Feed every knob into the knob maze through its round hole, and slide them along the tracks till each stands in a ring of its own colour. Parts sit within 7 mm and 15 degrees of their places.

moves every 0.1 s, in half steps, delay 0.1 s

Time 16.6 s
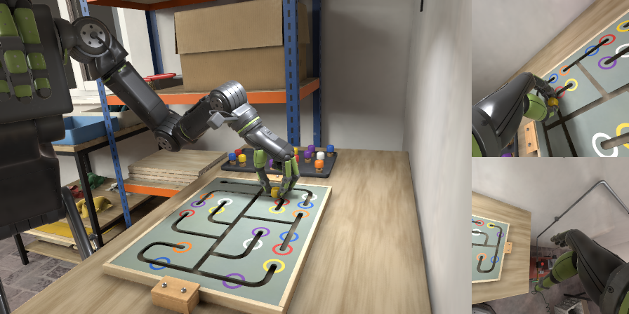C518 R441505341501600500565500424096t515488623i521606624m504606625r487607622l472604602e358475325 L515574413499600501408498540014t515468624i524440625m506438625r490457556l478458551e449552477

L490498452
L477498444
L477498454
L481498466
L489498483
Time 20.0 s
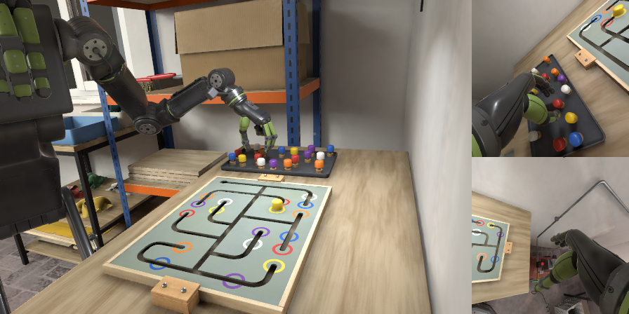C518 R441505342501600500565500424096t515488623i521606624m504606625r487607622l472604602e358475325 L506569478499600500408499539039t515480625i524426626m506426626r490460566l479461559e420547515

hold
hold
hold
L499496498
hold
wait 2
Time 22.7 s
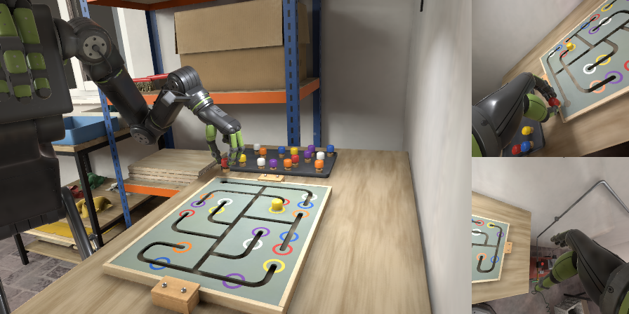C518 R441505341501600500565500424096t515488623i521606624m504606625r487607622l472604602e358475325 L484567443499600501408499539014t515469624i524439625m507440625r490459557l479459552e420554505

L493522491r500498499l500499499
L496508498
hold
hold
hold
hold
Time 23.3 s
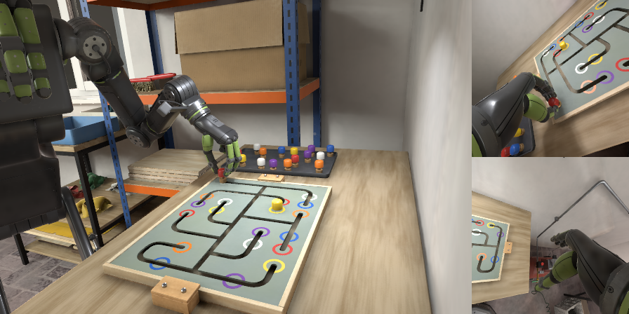C518 R441505341501600500565500424096t515488623i521606624m504606625r487607622l472604602e358475325 L483571441499600500408499539014t515469624i524439625m507440625r490457556l478458551e418555504

hold
L498496504
hold
L498498501
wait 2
L497504500
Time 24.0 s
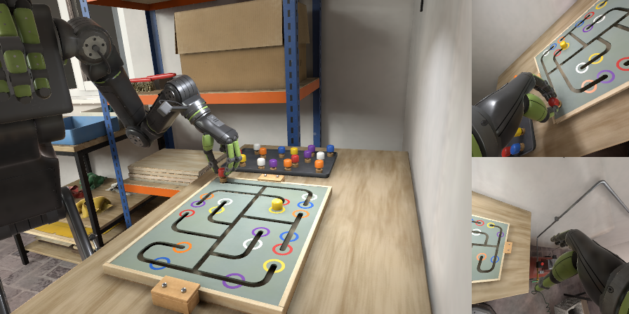C518 R441505341501600500565500424096t515488623i521606624m504606625r487607622l472604602e358475325 L483571442499600500408499539014t515469624i524439625m507440625r490457556l478458551e418555504

L499512498
L497518500
L500516500
L509508495
L521500491
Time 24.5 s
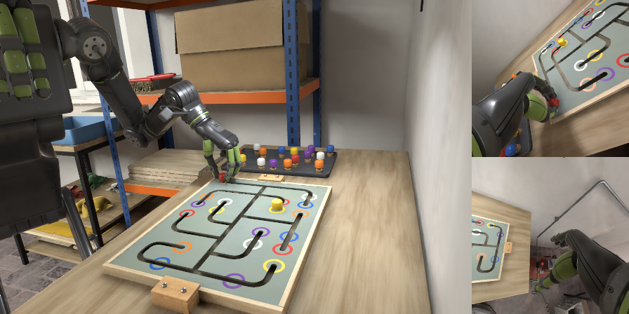C518 R441505341501600500565500424096t515488623i521606624m504606625r487607622l472604602e358475325 L483575442499600501408499539014t515469624i524439625m507440625r490457556l478458551e416556504

L538496483
L551498478
L559498474
L559496474
L557496473
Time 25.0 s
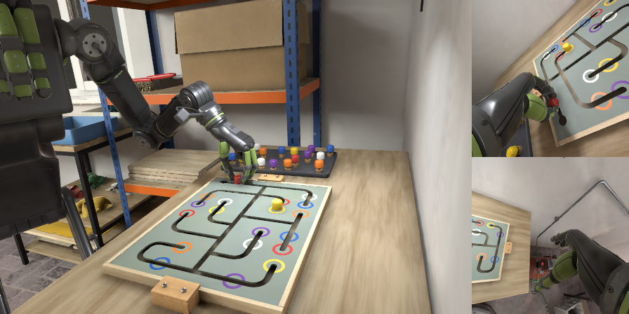C518 R441505341501600500565500424096t515488623i521606624m504606625r487607622l472604602e358475325 L494575437499600501408499539014t515469624i524439625m507440625r490457556l478458551e426556499

L556496474
L547496479
L532496485
L510498480
L491496472
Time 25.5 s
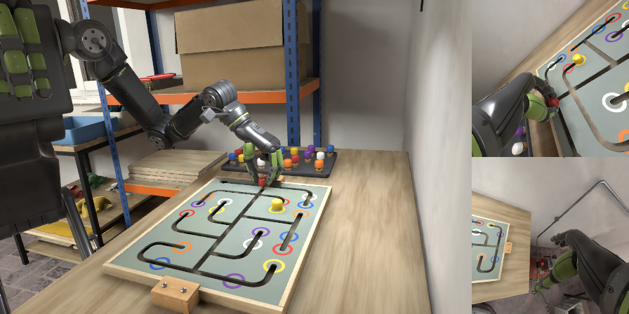C518 R441505341501600500565500424096t515488623i521606624m504606625r487607622l472604602e358475325 L509575431499600501408499540014t515469624i524439625m507440625r490457556l478458551e438554491

L479496460
L476498453
L481498459
L488496471
L507496479
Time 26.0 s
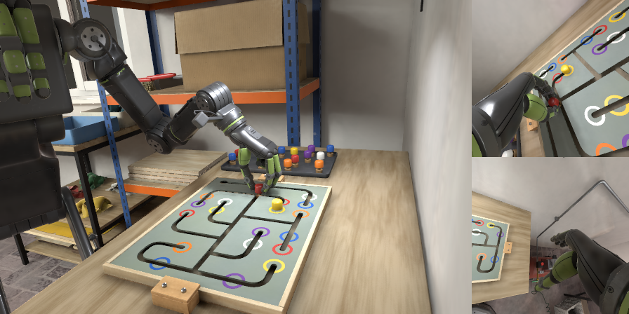C518 R441505341501600500565500424096t515488623i521606624m504606625r487607622l472604602e358475325 L504575420499600501408499540014t515469624i524439625m507440625r490457556l478458551e439556484

L528498483
L546498481
L553496476
L542496472
L524496469
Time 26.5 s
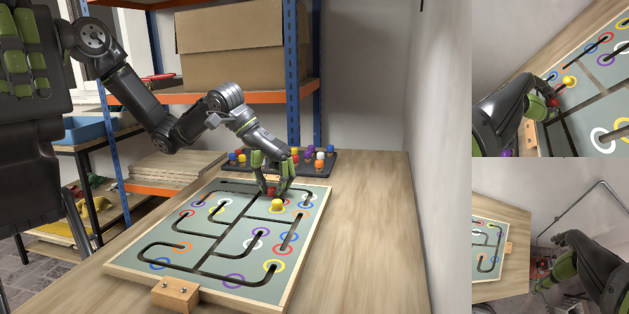C518 R441505341501600500565500424096t515488623i521606624m504606625r487607622l472604602e358475325 L515575414499600501408499540014t515469624i524439625m507440625r490457556l478458551e447554476

L505496468
L493496472
L492498483
hold
hold
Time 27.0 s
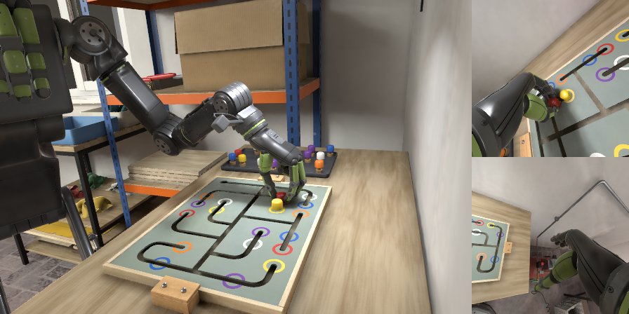C518 R441505341501600500565500424096t515488623i521606624m504606625r487607622l472604602e358475325 L516575408499600501408499540014t515469624i524439625m507440625r490457556l478458551e448553472

hold
Lt500494499i500503499m500503499
L497492500t501500500i500501500m500501500
L497476500t500502500i500498500m500498500
L502458506t500504500i500495500m500496500
L517456535500498500500t500510500i500488500m500487500r500501502l500501501
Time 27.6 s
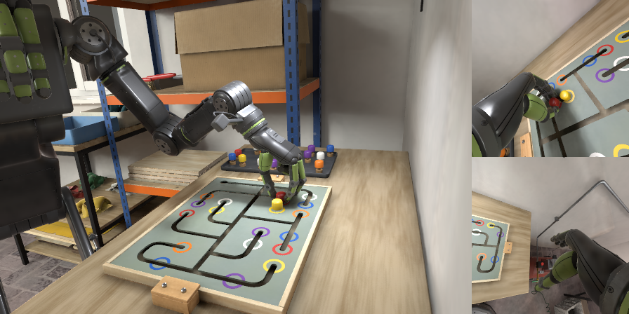C518 R441505341501600500565500424096t515488623i521606624m504606625r487607622l472604602e358475325 L516572408499600501408499540018t516471624i524438626m507439626r490457556l478458551e449553471

L535468564t500509500i500488500m500488500r500503503l501503503
L544484582500498500500t500506500i500492500r500502506l500501504
L548492587500498500500r500501504l500501503
L548496590500498500500r500500503l500501506
L549496589500496500500r500500502
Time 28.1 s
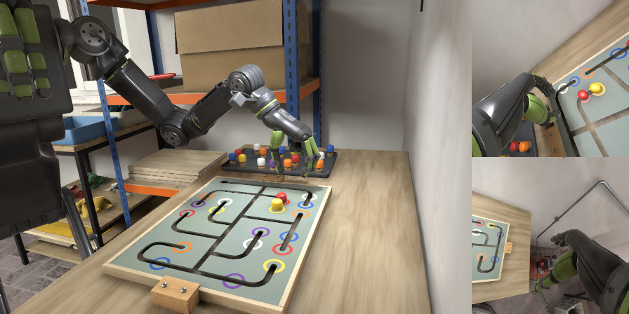C518 R441505342501600500565500424096t515488623i521606624m504606625r487607622l472604602e358475325 L527567427499600500407499538039t515480624i524426626m507426626r490460561l478460555e453548483

L549496589r500500502l501500504
L549498589r500500502
L549498589502498499500r500500502
L549496589502496499500r500500502
L549496589499496498500
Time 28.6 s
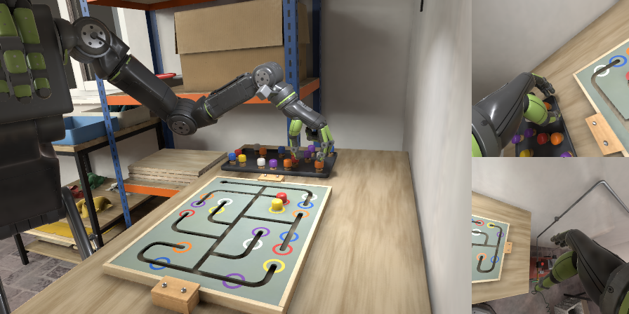C518 R441505342501600500565500424096t515488623i521606624m504606625r487607622l472604602e358475325 L541567451499600501407498536040t515481624i524426626m507426626r490460565l479461560e455542492

L548496590499496498500r500500501
L548496590
L549496589502498499500
L548498587502496499500
L544498582
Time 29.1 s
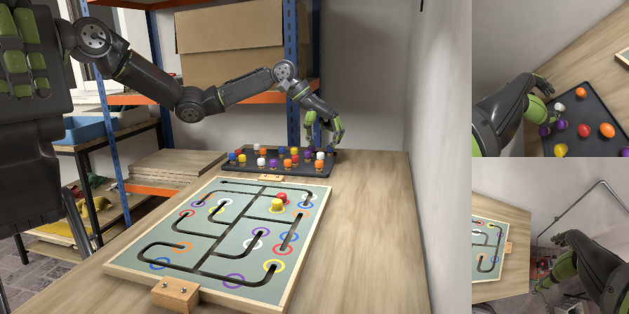C518 R441505342501600500565500424096t515488623i521606624m504606625r487607622l472604602e358475325 L555567475499600500406499533040t515481624i524426626m507426626r490460566l479461560e461533497

L534504562
L521510540
L506508518
L501500507
hold
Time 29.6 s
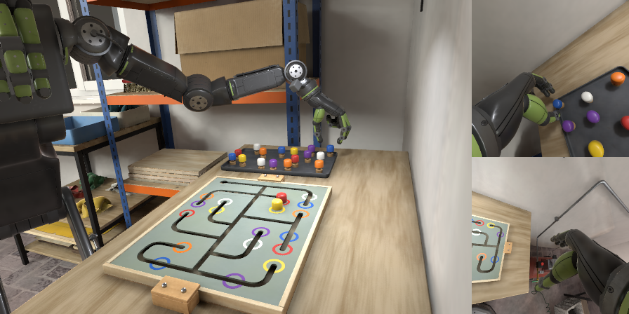C518 R441505341501600500565500424096t515488623i521606624m504606625r487607622l472604602e358475325 L561569487499600501405499532040t515481624i524426626m507426626r490460566l479461560e465528497

L497496500500498500500
hold
hold
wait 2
L496496498
hold
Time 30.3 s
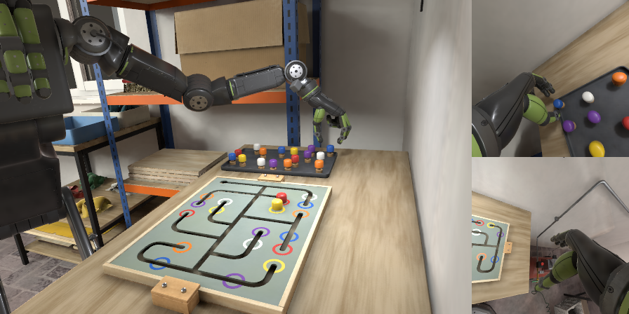C518 R441505341501600500565500424096t515488623i521606624m504606625r487607622l472604602e358475325 L562569487499600501405499531040t515481624i524426626m507426626r490460566l479461560e465528497

hold
hold
L496512501t500488500i499513500m500512500
L496526501
L496528501t500488500i500512500m500512500
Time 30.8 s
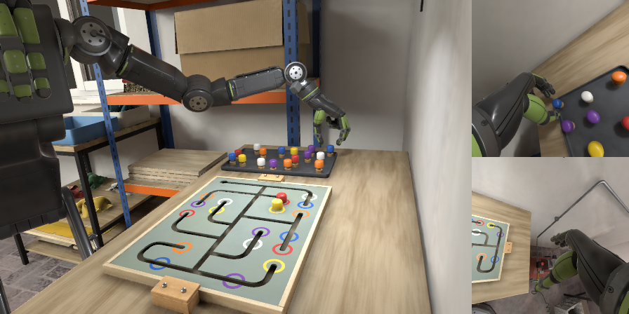C518 R441505341501600500565500424096t515488623i521606624m504606625r487607622l472604602e358475325 L561572487499600501405499531022t515472625i524435626m507435626r490460566l479461560e465529497

L497518500t500496500
Lt500501499m500501499
Lt500496498i499503499m499503498r500500499l500500499
Lt501490497i499504498m499505497r500500497l500500497
L497494500t501487497i499505498m499506498
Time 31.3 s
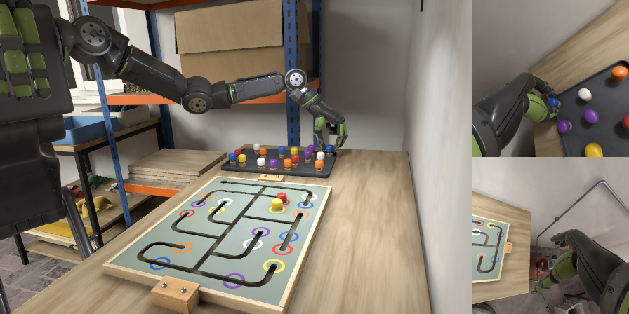C518 R441505341501600500565500424096t515488623i521606624m504606625r487607622l472604602e358475325 L561575487499600501405499531015t515470624i524440626m506439625r490460565l479461559e464529496

L497474500t501490497i499504498m500505498r500500497
L493452498t500492498i499504499m500504499r500500497l501499498
L469440483l501499498
L441444467500502500500r500500497l501499498
L420464456500504500500m500505498l500500498
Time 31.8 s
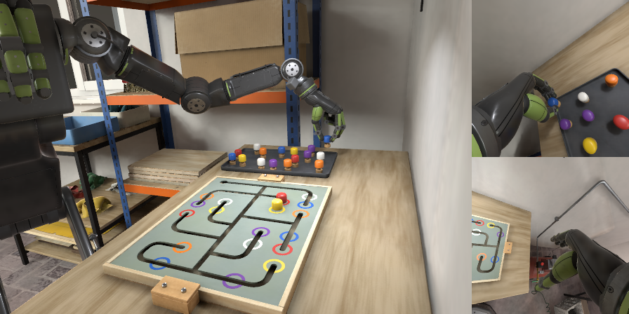C518 R441505341501600500565500424096t515488623i521606624m504606625r487607622l472604602e358475325 L556564484499600501405499532015t515469624i524440625m506439625r490460560l479460555e460532500

L408484450500504500500t501490497i499505498r500499497l500500498
L402496447t501489497m500506497l500500498
L404498446498504501500t501488496i499506498l500499498e443548499
L404498446t501488497r499499498
L404498446500504503500l500499499
